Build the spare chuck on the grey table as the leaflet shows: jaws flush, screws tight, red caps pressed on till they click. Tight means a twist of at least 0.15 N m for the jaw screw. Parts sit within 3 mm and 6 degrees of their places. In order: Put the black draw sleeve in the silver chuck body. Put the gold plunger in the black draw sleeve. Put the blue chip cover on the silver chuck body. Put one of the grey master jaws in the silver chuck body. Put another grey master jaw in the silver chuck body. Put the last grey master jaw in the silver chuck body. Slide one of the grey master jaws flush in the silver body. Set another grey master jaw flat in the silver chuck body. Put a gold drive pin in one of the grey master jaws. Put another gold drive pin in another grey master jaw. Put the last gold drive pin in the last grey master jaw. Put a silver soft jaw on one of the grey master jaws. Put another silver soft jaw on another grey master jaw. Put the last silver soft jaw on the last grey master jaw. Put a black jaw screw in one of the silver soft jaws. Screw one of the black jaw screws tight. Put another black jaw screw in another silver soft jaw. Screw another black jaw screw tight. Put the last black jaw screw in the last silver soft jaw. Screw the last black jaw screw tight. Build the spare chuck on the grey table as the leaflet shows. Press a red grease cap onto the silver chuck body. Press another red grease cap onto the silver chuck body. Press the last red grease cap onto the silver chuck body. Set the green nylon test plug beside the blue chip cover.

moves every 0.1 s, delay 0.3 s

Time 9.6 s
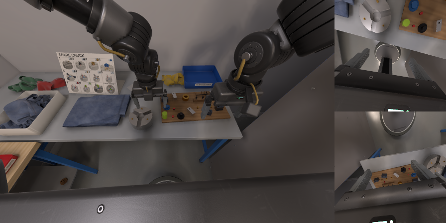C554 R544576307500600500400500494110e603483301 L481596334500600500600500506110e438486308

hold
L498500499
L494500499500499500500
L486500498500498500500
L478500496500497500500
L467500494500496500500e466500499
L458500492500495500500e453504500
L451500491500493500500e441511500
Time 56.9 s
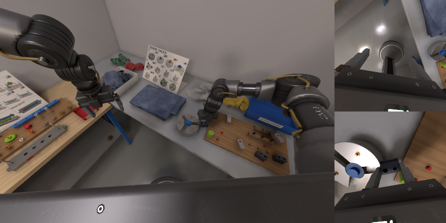C554 R559659349500600500600500505052e608563324 L434597325500600500596500527110e385497300

R498499500500503500500
R497499500500505500500
R496499499501507500500
R494499499501507500500
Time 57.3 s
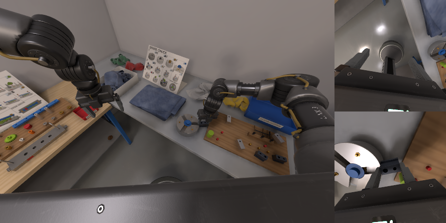C554 R559659349500600500600500504052e607563325 L434597325500600500596500527110e385497300

R493498500500505500500
R494498500500503500500
R494499500500503500500
R493499500
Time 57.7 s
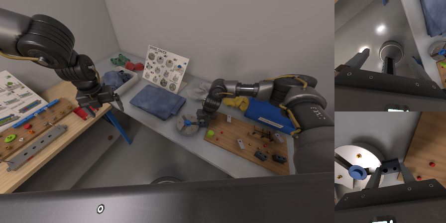C554 R557659349501600500600499495052e606564325 L434597325500600500596500527110e385497300

R494499500
R494499500
R494499500
R494498500
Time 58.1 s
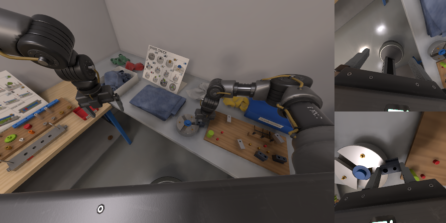C554 R555659349500600500600499492052e604565326 L434597325500600500596500527110e385497300

R494498500
R494499500
R494499500
R494499500
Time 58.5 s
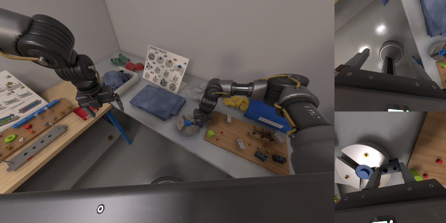C554 R552659349500600500600500492052e602565327 L434597325500600500596500527110e385497300

R494498501
R494499501
R493499500
R494499500
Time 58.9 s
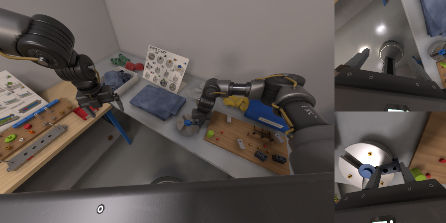C554 R550660349501600500600499492052e600565328 L434597325500600500596500527110e385497300

R495498500
R496498500
hold
R499499500
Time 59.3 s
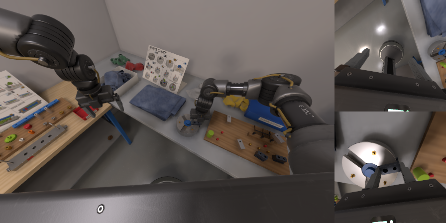C554 R548660349501600500600499492052e598566328 L434597325500600500596500527110e385497300

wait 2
R500500500500500500510
R500498500500500500504
R500489500
R499480499e504480502
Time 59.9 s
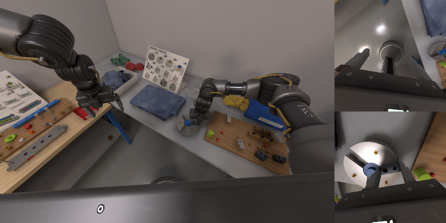C554 R547659349500600500600499492052e597566329 L434597325500600500596500527110e385497300

R503476498e504473503
R507478496500502500495e508478500
R515482492500504500500e517481495
R523485488500505500500e522480492
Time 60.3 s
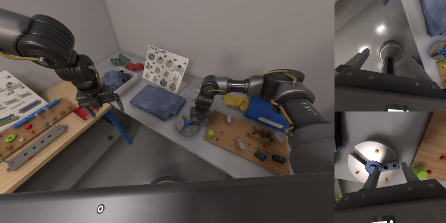C554 R547654349500600500600500492062e598562329 L434597325500600500596500527110e385497300

R532489483500506500500e529484487
R538492479500508500503e536490481
R544496476500509500500e542495475
R547498474499510500500e546498469
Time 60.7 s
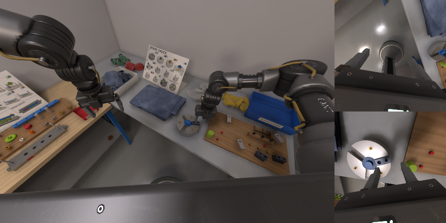C554 R554647346500600500599500487057e604554328 L434597325500600500596500527110e385498300

R548500473499510500500e546498465
R549500474500511500504
R548503473500511500500
R548504472499510500500
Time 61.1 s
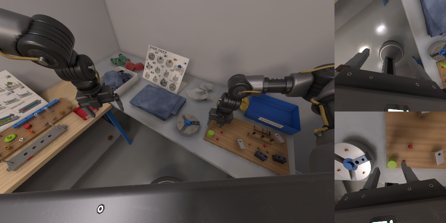C554 R572645336500600500596500473060e621550318 L434597325500600500596500527110e385497300

R549505472500510500500
R548506473500510500504
R547507472500510500500
R547506472500510500500
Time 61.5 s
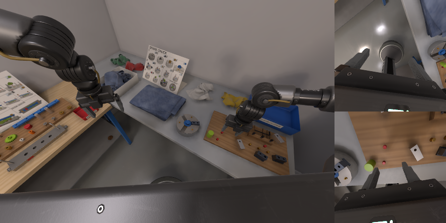C554 R592647325500600500591500459064e638551301 L434597325500600500596500527110e385498300

R548507471500511499500
R547507472500511499500
R544508473500510500500
R540508475500509500500
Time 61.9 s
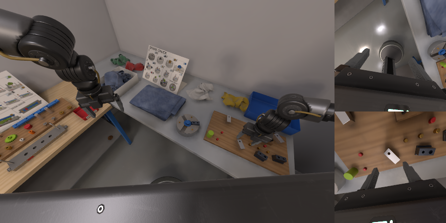C554 R612650313500600500584500446068e651552279 L434597325500600500596500527110e385498300

R534508480500507500500
R526508484500506500500
R518508489500504500500
R513506487500503499500 L500498496
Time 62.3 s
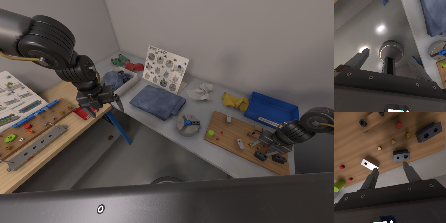C554 R630653303500600500576500435068e657551260 L434597325500600500596500527110e385498300

R507504487 L501496492
R504503488
R502501489501501500500 L501497491
hold
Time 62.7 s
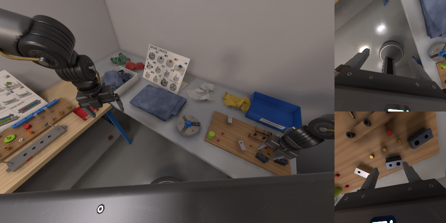C554 R636657297500600499573499432068e658551251 L434598324500600499596500527110e385497297

hold
L500496490
hold
hold
